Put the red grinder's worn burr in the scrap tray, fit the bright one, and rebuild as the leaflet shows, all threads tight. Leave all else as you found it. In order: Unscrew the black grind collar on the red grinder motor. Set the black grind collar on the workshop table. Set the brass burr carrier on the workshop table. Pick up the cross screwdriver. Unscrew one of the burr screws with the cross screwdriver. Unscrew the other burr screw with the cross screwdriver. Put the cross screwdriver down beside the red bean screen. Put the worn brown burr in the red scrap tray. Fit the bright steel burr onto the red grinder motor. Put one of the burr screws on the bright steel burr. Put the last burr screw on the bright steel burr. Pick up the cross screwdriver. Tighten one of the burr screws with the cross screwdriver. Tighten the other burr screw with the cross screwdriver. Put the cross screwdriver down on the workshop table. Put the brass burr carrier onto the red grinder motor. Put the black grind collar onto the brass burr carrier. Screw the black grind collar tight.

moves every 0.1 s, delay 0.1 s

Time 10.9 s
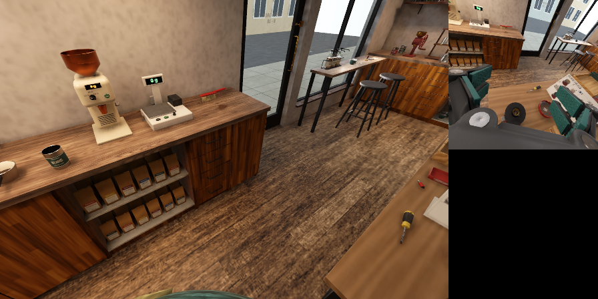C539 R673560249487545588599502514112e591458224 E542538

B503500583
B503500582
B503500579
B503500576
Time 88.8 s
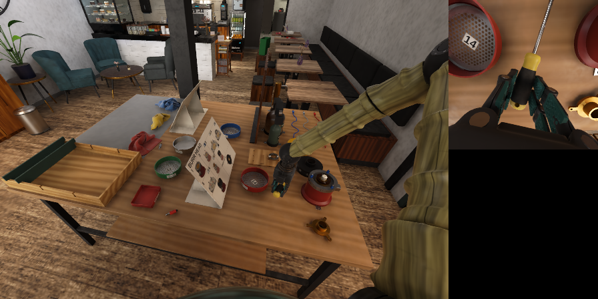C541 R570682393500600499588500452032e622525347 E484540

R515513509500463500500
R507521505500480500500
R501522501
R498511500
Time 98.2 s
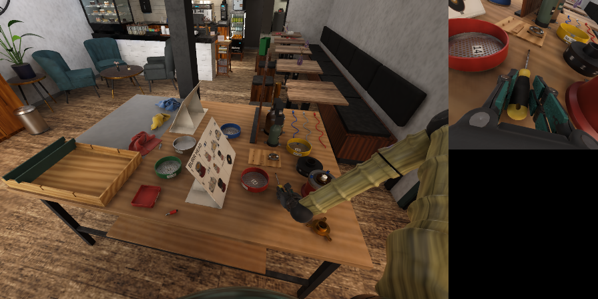C541 R578695397500557582600500501033e643561342 E484540

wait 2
R499491500
R499482500
R500472499498500500500e515483481
R501464499497500500500
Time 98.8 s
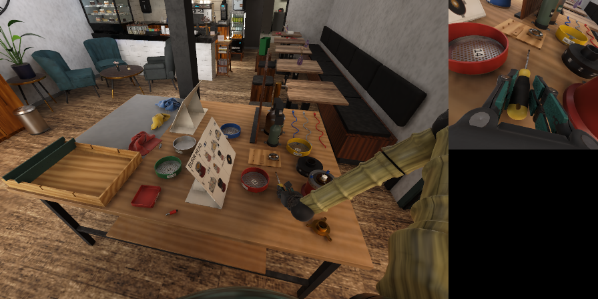C541 R577691397499557582600500501033e645558340 E484540

R501462500496500500500
R502464500495500500500
R502466500495500500500e502463484
R502466500495501500500e488451493
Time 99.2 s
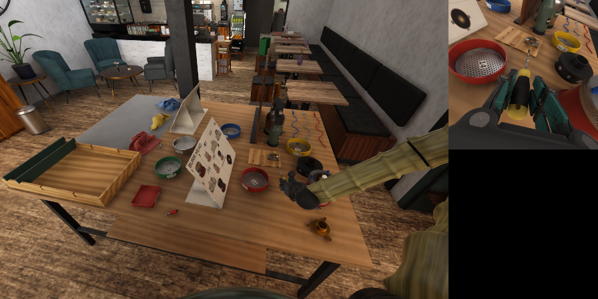C541 R578678397499562579600501501033e651546330 E484540

R504466500493501500500e470434501
R506464500491501500500e461425499
R508462500490501499500e462428492
R511462500488501500500e460431486
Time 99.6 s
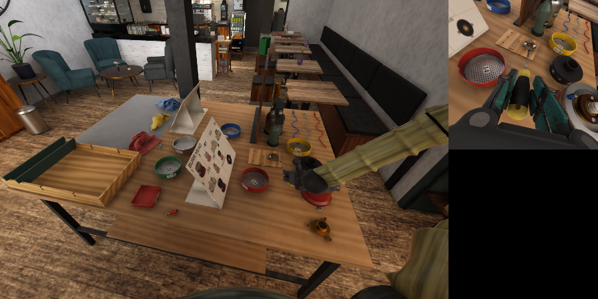C541 R580662397498570571600502501033e642521327 E484540

R513463500487500500500e453431485
R513464500487500500500e444433486
R513467501486501500500
R514471501486501500500
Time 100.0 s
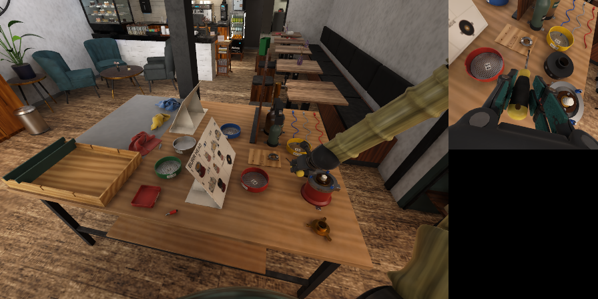C541 R585646397498582558600503500033e624493320 E484540

R515473501486501500500
R516475500485501500500
R516478501485501500500
R515479501485501500500
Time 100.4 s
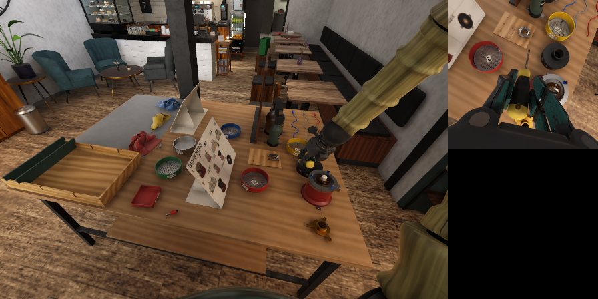C541 R592634397497592539600504498033e593474319 E484540

R518479501483501500500
R523479501479501500500
R526480502477501500500
R526484502476501500500
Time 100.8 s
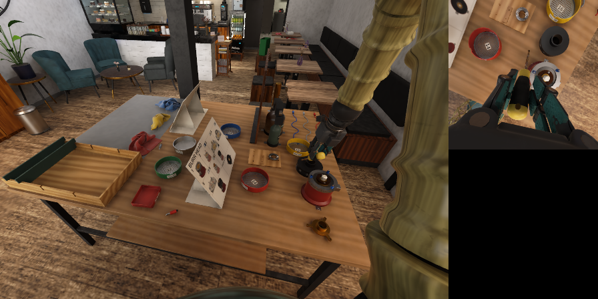C541 R600625397496599515600504496033e563472327 E484540

R526489501476501500500
R525492500476501500500
R523496500476500500500
R521502500476500499500
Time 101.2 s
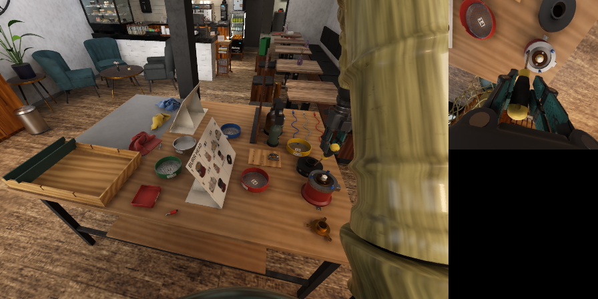C541 R612619398495598480600503493033e552484341 E484540

R517507500478501499500
R510510500483501500500
R505509499489500500500
hold
